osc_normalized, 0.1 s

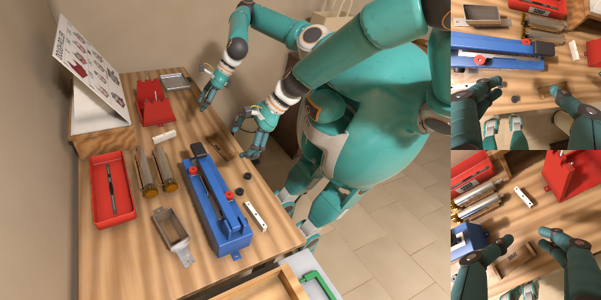R 419 -311 162, 48 -9 -88, -38 -92 -12, 40, tips 0 -29 145, 12 28 146, -12 28 146. L 402 -35 197, 41 -25 -88, -6 -97 25, 78, tips 0 48 145, 12 -47 147, -12 -48 147. Base. Camera 696 432 654, -34 -66 -67, -91 41 7

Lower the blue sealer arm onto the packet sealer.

[0.000, 0.000, 0.000, 0.000, 0.000, 0.000, 0.37, 0.000, 0.000, 0.000, 0.000, 0.000, 0.000, 0.000, 0.000, 0.000, -0.015, 0.008, -0.002, -0.007, 0.001, 0.009, -0.24, 0.000, 0.000, 0.000, 0.000, 0.000, 0.000, 0.000, 0.000, 0.000, 0.000, 0.000, 0.000]
